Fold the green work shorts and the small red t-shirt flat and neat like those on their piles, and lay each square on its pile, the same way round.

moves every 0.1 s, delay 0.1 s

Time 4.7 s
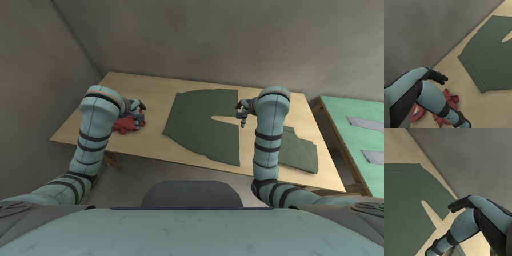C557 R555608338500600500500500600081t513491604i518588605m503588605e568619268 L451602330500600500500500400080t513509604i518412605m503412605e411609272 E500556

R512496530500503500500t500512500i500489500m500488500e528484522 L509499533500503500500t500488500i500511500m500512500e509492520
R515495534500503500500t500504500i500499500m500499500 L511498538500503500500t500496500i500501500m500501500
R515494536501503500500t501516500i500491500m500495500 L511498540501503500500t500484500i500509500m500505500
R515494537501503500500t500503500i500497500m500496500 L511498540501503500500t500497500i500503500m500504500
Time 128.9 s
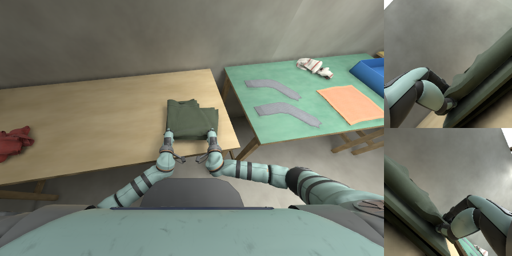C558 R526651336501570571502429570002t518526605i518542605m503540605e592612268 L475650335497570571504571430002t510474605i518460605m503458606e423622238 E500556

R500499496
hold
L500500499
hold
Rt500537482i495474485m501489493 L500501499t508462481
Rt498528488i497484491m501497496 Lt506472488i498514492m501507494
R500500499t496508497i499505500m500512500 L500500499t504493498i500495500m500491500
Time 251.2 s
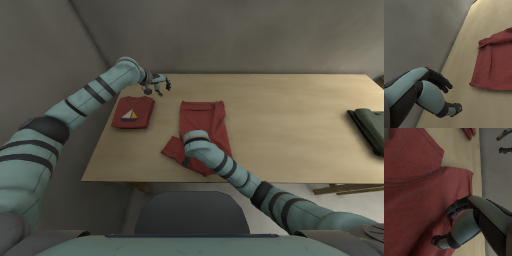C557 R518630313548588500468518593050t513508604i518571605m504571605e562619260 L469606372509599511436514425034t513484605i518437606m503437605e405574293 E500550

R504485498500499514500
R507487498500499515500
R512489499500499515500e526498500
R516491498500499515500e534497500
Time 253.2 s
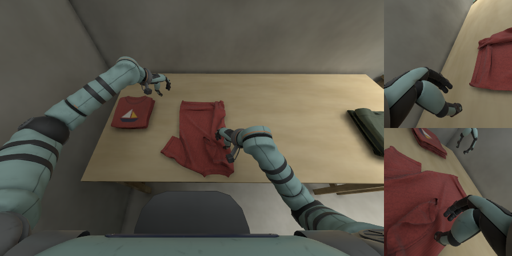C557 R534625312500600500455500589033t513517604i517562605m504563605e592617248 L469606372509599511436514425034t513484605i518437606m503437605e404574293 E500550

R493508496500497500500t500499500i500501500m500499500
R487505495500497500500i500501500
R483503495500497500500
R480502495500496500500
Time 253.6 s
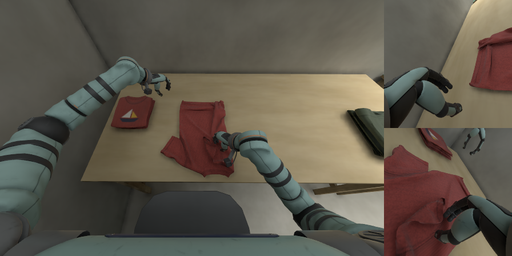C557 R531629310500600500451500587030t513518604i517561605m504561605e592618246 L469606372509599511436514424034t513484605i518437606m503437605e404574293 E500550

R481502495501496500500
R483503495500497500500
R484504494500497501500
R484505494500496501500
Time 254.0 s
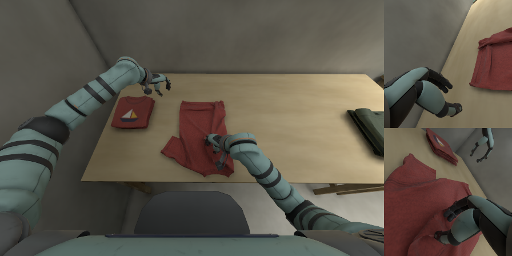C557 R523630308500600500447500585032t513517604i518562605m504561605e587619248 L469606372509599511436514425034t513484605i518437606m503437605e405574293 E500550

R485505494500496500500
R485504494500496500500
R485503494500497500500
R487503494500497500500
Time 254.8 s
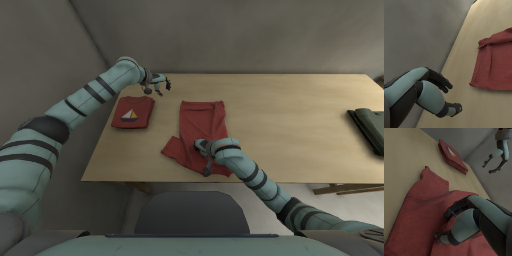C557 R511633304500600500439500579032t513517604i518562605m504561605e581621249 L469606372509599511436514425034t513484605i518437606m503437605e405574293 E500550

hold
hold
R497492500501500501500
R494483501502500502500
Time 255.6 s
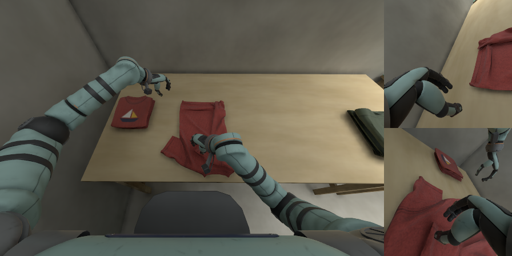C557 R509623306496600504437494578032t513517604i518562605m504561605e578620253 L469606372509599511436514425034t513484605i518437606m503437605e405574293 E500550

R517480537506495505500
R519486538505494505500
R521493536505495504500
R522498534505495504500e514492505
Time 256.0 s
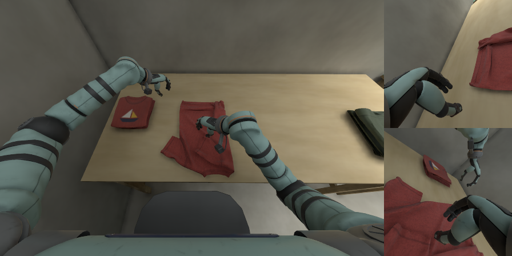C557 R516614322488599511432484571032t513517604i518562605m504561605e585614263 L469606372509599511436514425034t513484605i518437606m503437605e405574293 E500550

R525500533504495504500e512493503
R527501532504495504500
R528501531504495504500
R530501532504495504500
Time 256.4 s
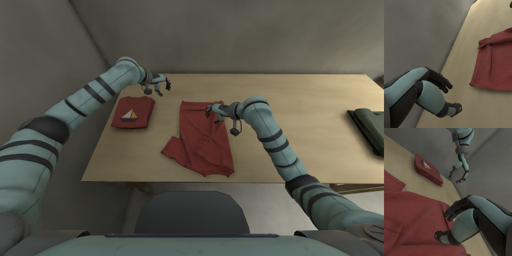C557 R526614338481597516428475564032t513517604i518562605m504561605e592610266 L469606372509599511436514425034t513484605i518437606m503437605e405574293 E500550

R531500532504495504500
R530500531504495504500e504491511
R528500531504495504500e500492513
R527501531504496504500e498490516
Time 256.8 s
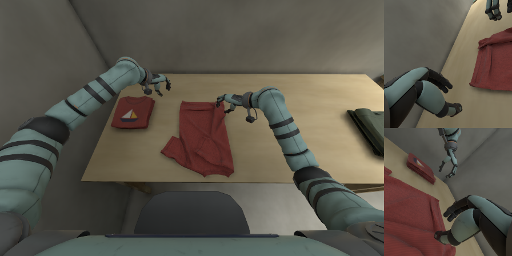C557 R539614353473594519425467557032t513517604i518562605m504561605e596606270 L469606372509599511436514425034t513484605i518437606m503437605e404574293 E500550

R526505532503496503500
R525509531503496502500
R522513529502497501500
R519515526502497501500
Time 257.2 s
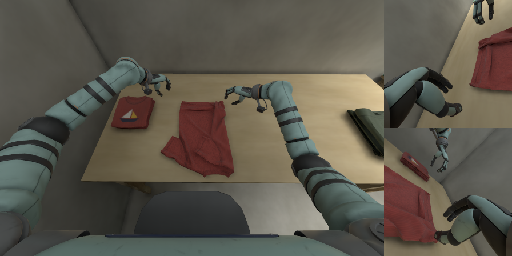C557 R551616367466592521423460550032t513517604i518562605m504561605e594600279 L469606372509599511436514424034t513484605i518437606m503437605e404574293 E500550

R514514521502497501500
R510511514
R505506506
R501502501500500500500
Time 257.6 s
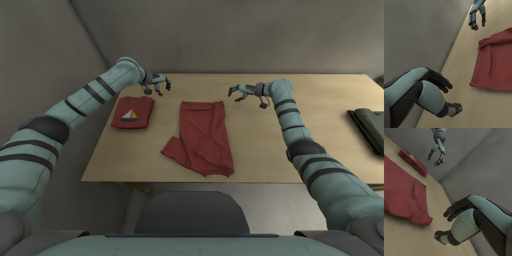C557 R558621377463590521422457546032t513517604i518562605m504561605e590594287 L469606372509599511436514424034t513484605i518437606m503437605e404574293 E500550

hold
hold
R500499499 L500499499
R500498499
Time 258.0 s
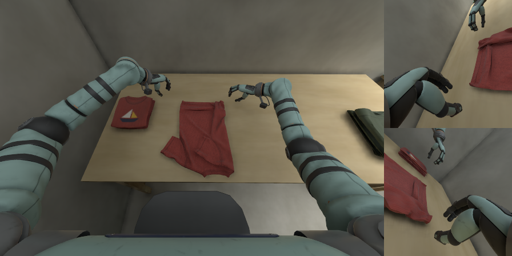C557 R558622378463590521422457546032t513517604i518562605m504561605e589593288 L469606372509599511436514424034t513484605i518437606m503437605e404574293 E500550

Re503509500 L500499499e498504503
Re506516501 L500499499e496508505
Re508519501 Le495510506
Re508518502 Le495509506
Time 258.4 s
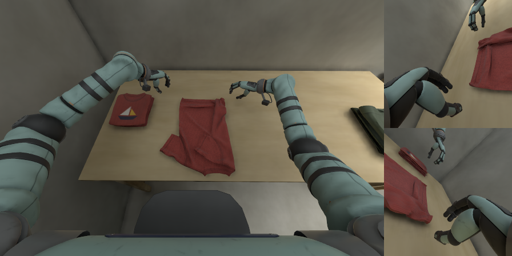C558 R558617376463591521422458546032t513517604i518562605m504561605e591592286 L469602370509599511436514424034t513484605i518437606m503437605e403571292 E500550

Re508519502 Le495509507
R500499498e508516503 L500499499e495509506
R500500499e506513503 L500500499e497508505
Re503508503 Le498505503
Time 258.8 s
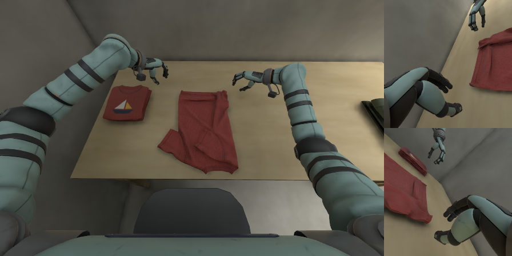C560 R558609371463591521422458546032t513517604i518562605m504561605e594592282 L469593365509599511436514424034t513484605i518437606m503437605e401567290 E500550

R500500499
hold
hold
hold
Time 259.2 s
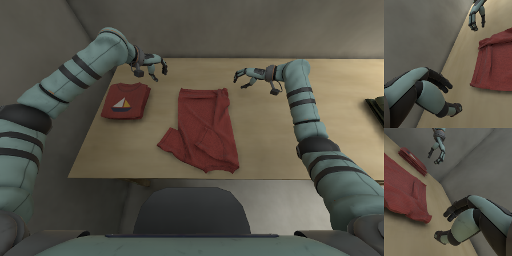C561 R558607370463590521422457546032t513517604i518562605m504561605e595592282 L469591364509599511436514425034t513484605i518437606m503437605e400566290 E500550

hold
R494499499500500499500t500499500i500501500m500501500 L499501495500503500500
R488496499500500498500 L499500490500507500500
R483494500499500498500 L498500486500510501500
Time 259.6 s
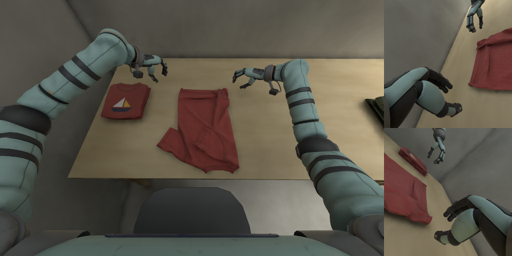C561 R556606370464591521422458546033t513517604i518562605m504562605e595592282 L469591363509599510433514427034t513484605i518437606m503437605e400566290 E500550

R478493500499500497500 L498501483499512501500
R475494500499500497500 L498502480499514501500
R473494500498500497500 L498502478499516501500
R472495500498500497500 L499502477499516501500
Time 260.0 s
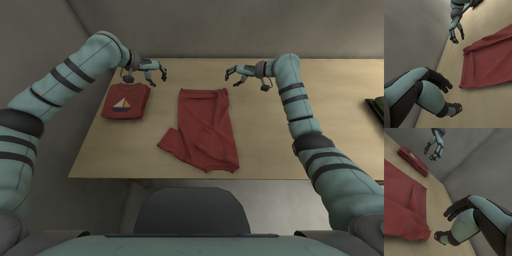C561 R546604370468593519420462547033t513516604i518563605m504562605e592591284 L468592355509599508420512441034t513484605i518437606m503437605e397566287 E500550

R472497500499500497500 L499503477499516501500
R472499500498499496500 L499503477499516501500
R472500500498499496500 L500503476499516501500
R472501500498499497500 L500504476499516501500
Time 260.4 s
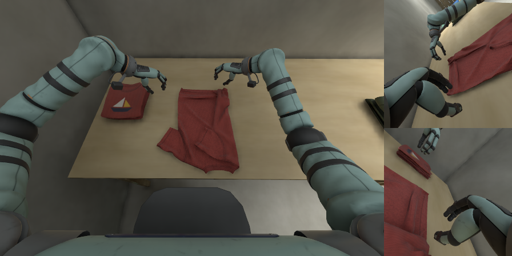C561 R534603371473595516418469547033t513516604i518563605m504562605e587589288 L468593345509599505408510463034t513484605i518437606m503437605e394567284 E500550

R471500500498499497500 L500504476499516501500
R471500500499499497500 L500504475499516502500
R472501500499498497500 L500505475499516502500
R472501500498498496500 L501505473499516501500
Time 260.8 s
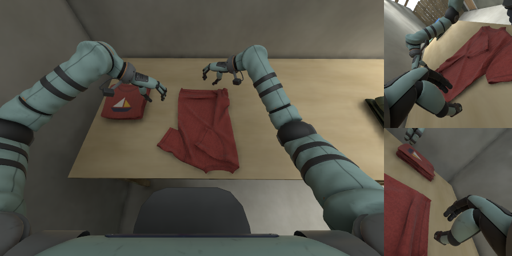C561 R521603371478597513415474546033t513516604i518563605m504562605e580587292 L468595334507600502401508487034t513484605i518437606m503437605e392568282 E500550

R472501500498499496500 L501505472499515501500
R473501500499499497500 L503507469499515501500
R473501500498499497500 L505509467500516501500
R474502500498499496500 L506511468500516501500
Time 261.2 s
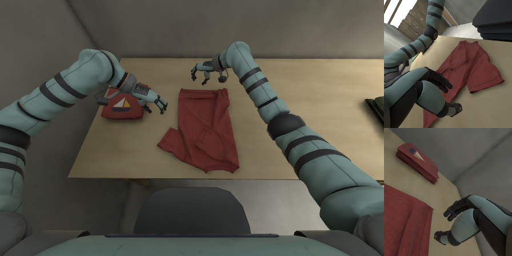C561 R509604372483598509413480545033t513516604i518563605m504562605e572584296 L469597321506600500401506511034t513484605i518437606m503437605e390569280 E500550

R475505501498499496500 L506512469500516501500
R476509501498498496500 L507514473500516501500
R477513501498498495500 L507516477499515501500
R479516502498498495500 L507519483499513501500
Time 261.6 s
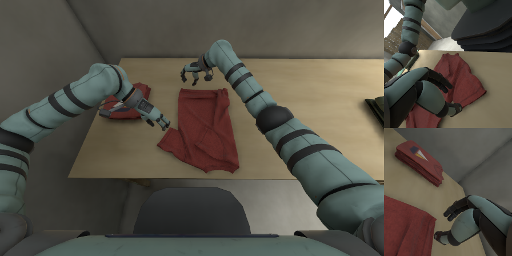C561 R498607372489599505411488544033t513516604i518563605m504562605e562579300 L471603308505600499406505535034t513484605i518437606m503437605e390572278 E500550

R481516502499498496500 L506520490500510501500
R485513501499498497500 L505521494500506500500
R490509500499499498500 L505519496500503500500
R495505499500500499500 L502511498
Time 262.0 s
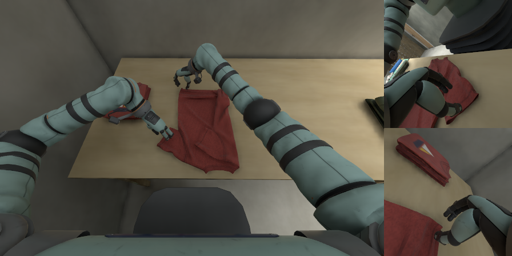C561 R490613373495600502409495541033t513516604i518563605m504562605e551573301 L474612304504600498412504547034t513484605i518437606m503437605e393577278 E500550

L501503499
hold
hold
R501502499 L500502500
R501505499500500499500 L500505500
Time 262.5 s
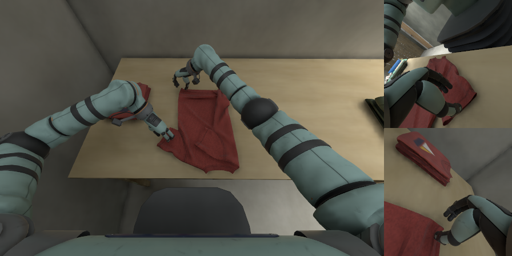C561 R489614373496600502409495541033t513516604i518563605m504562605e548573301 L474614304503600498412504547034t513484605i518437606m503437605e394579278 E500550

R500508499499500498500 L501508499e503509498
R500510499499500498500 L501510499
R501511499499500498500 L500511499
R501509499500500498500 L500511499
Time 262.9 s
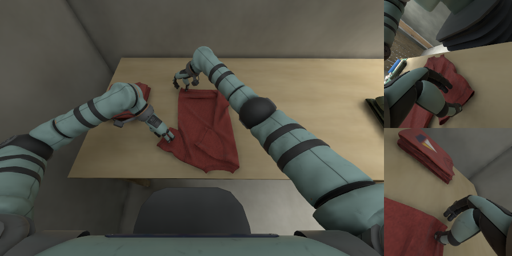C561 R489617373498600501409498541033t513516604i518563605m504562605e547572301 L474617304504600498412504547034t513484605i518437606m503437605e395581277 E500550

R500508498500500498500 L500509499
R500506498 L501506499
R500503499 L501503499
hold
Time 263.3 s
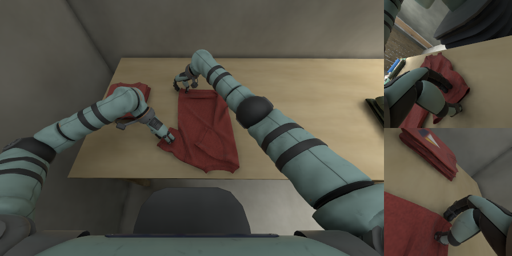C561 R489621373500600501409500541034t512516604i518563605m504562605e544571301 L474621304503600498412504547034t513484605i518438605m503437605e395583276 E500550

hold
Rt501502500i500498500m500497500 Lt500497500i500503500m500503500
R501503499t501504500i500495500m500495500 Lt500495500i500505500m500505500
Rm500495500 Li500506500
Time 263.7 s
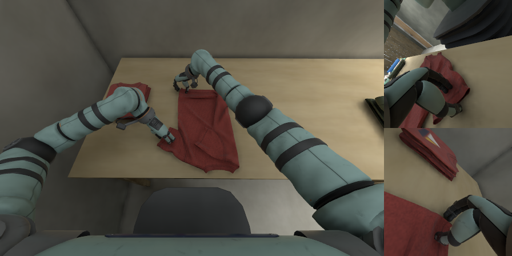C561 R489621373501600500409500541032t512516604i518562605m504561605e543570301 L474621304503600498412504547033t513484605i517439606m503439605e395583277 E500550

Rt501504500i500495500m500495500 Lt500495500i500506500m500505500
Rt501504500i500495500m500495500 Lt500494500i500506500m500505500
Ri500495500m500495500 Lt500494500i500506500m500505500
Rt501500500i500495500m500495500 Lt500494500i500506500m500505500
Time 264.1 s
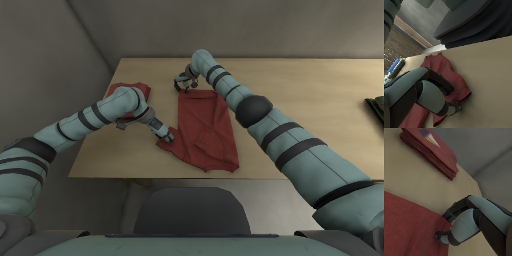C561 R489621373501600500409501541025t512517604i518555605m504555605e544570302 L474620304503600498412504547024t513482605i517446606m503445605e395583277 E500550

Ri500495500m500495500 Lt500493499i500507499m500505500
Ri500495500m500495500 Lt500493499i500507499m500505500
Ri500495500m500495500 Lt500493500i500506500m500505500
Ri500495500m500495500 Li500505500m500505500
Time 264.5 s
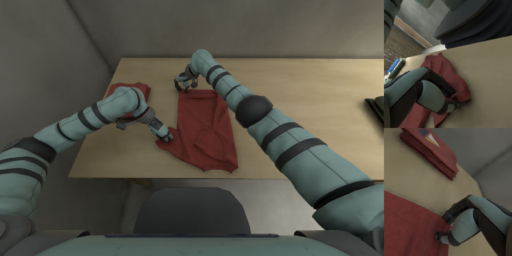C561 R489621373501600500409501541020t512517604i518549605m504549605e544570301 L474620304503600498412504547012t513476605i518453605m503451605e395583277 E500550

Ri500495500m500495500 Lt500495500i500506500m500505500
Ri500494500m500495500 Lt500493500i500507499m500505500
Ri500494499m500494499 Lt500492499m500505500
Ri500494498m500494499 Lt500491499i500505498m500505500
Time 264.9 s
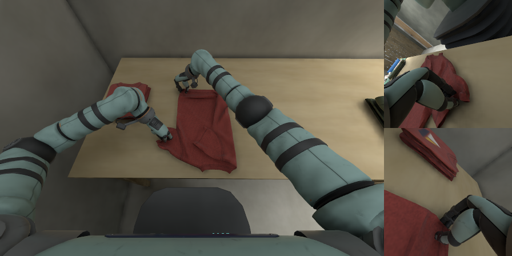C561 R489621373501600500409501541014t512517604i518544606m504543606e544570301 L474620304503600498412504547003t513473606i518458606m503456605e395583277 E500550

Rt501509499i500495498m500498498 Lt500493499m500506500
Rt503523495i499489495m500495497 Lt501481494i499510496m501505497
Rt504534488i498483491m501492495 L500504500t503467485i497518490m501509494
Rt505533486i498482489m501490495 Lt505458477i495523486m501512492
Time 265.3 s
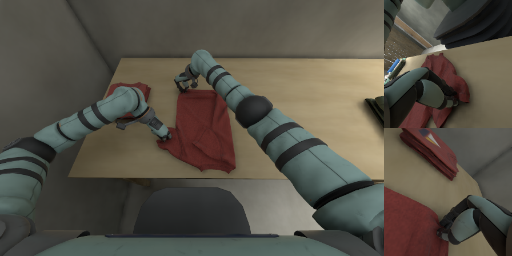C561 R489621373501600500409500541000t512525603i516537603m503538603e544570301 L474620304503600498412504547000t513472606i519461604m504460605e395583277 E500550

Rt504531485i499481488m501491495
Rt504532484i497480487m501491495
Rt504532484m501491495 Li495524485
hold
Rt505534484
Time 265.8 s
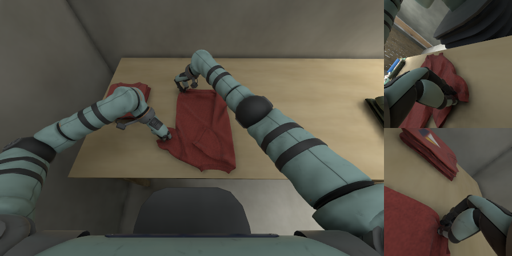C561 R489621373501600501409500541000t513527604i518537604m504535604e544570301 L474620304503600498412504547000t512470606i518460605m504460605e395583277 E500550

hold
Rt505534483
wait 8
R501500500500500501500 L501498499500499501500
R501498500501499502500 L501493499501498502500
R502495499501499503500 L502488499502496503500
R503492498502499504500 L504484499502495504500
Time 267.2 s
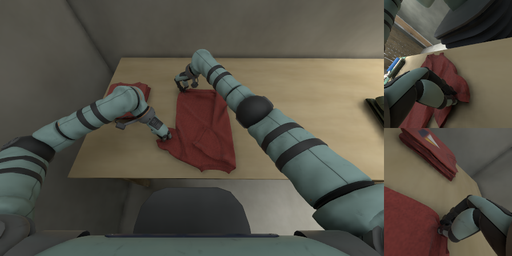C561 R489620373499600501409499541000t513527604i518537604m504535604e545571301 L474619304502600499411502546000t512470605i518460605m504459605e395582277 E500550

R503490498502499505500 L507481498502494505500
R504490499502499505500 L509480498502493505500
R506490500502498505500 L512480499502492505500
R508490499502498506500 L514480499502492506500
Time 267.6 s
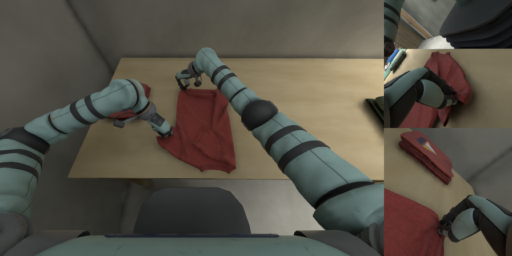C561 R490616373493600504408492539000t513527604i518537604m504535604e550574301 L477611304495600502407494537000t512469605i518460605m504459605e395576281 E500550

R509491499502498506500 L517481498502492507500
R510492499502498505500 L520483499502492507500
R511493499502499505500 L522485499502492506500
R511494499502499506500 L523487499502492506500
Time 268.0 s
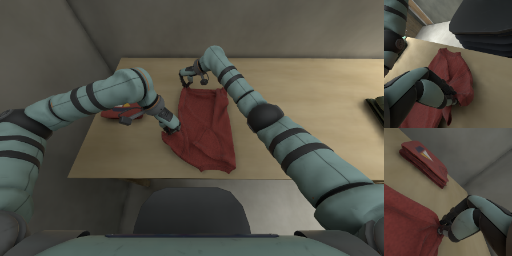C561 R494612374484599506408483536000t513527604i518537604m504536604e555578300 L484602304484599504405483525000t512469605i518460605m504459605e401568290 E500550

R511495499502498506500 L525489499501492506500
R512496499502498505500 L526491499501492506500e531487519
R513497499502498505500 L527494498501492506500e532488517
R513498499502498506500 L527496498501492506500e533487515
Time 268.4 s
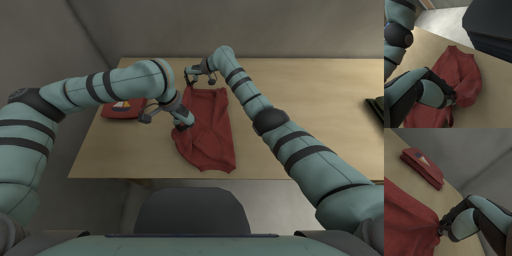C561 R498609374476597509409474533000t513527604i518537604m504536604e560581299 L494597304473596503404473512000t511469605i518460605m504459605e413561299 E500550

R513499499502499506500 L527499499501492507500e534487513
R512500499502499506500 L527501499500492507500e535489511
R512502500502498506500 L526504499500492506500
R512503500502498505500 L526507499500492506500
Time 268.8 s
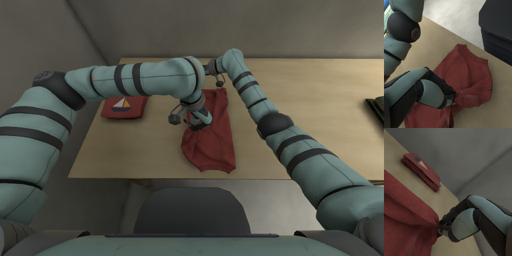C561 R504609374467594511411465530000t513527604i518537604m504536604e564584297 L506596304463593500407463500000t511469605i518461605m504459605e428555305 E500550

R511504499502498505500 L524509499500492506500
R510505499502498506500 L522510499500492506500
R509506499502499506500 L520512499500492506500
R508506499501499505500 L518514499499493506500
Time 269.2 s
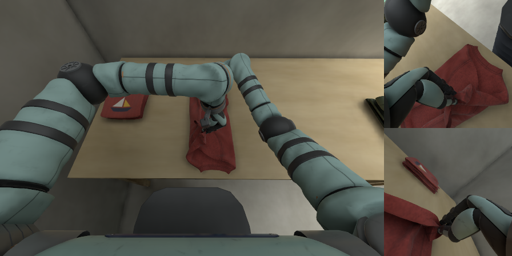C561 R508610374459590513414457526000t513527604i518537604m504536604e566586295 L516600303454588494412453489000t511469605i518461605m504459605e443552307 E500550

R507506499501499504500 L515514500499494505500
R505506500502499504500 L512513499500494504500
R503505499501499503500 L509512499500495503500
R503504499501499502500 L505510499499496503500
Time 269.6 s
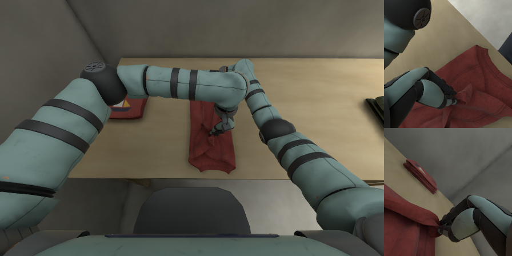C561 R511613374452587514417450524000t513527604i518537604m504536604e567588294 L523606303447584487418446481000t511469605i518461605m504460605e454552306 E500550

L502505499
R500501499
R499500499500500500500
L499500499501500500500
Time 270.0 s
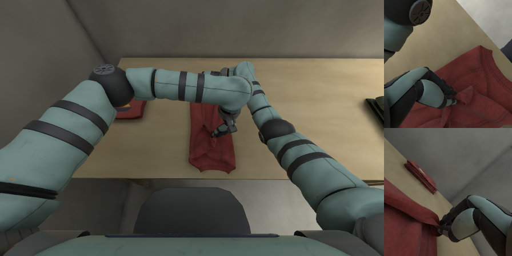C561 R512614374450586515418448523000t513527604i518537604m504536604e567588294 L525608303445582484421443479000t511469605i518461605m504460605e457553306 E500550

R500500499
hold
L500501500500499500500
R501502499500499502500 L502505500499498501500
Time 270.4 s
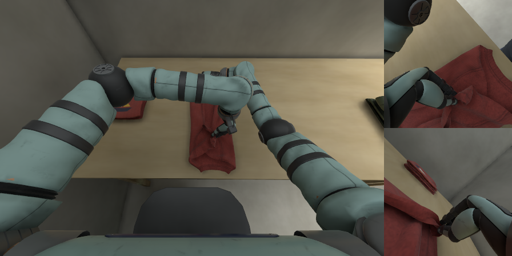C561 R512614374450585514418448523000t513527604i518537604m504536604e567588294 L525608303445582485421443478000t511469605i518461605m504460605e457552306 E500550

R502504499501499503500 L504510499499496503500
R502504499501499503500 L504511499499496504500
R501505499501499503500 L503511499499496503500
R500506499501499503500 L502511499499495503500
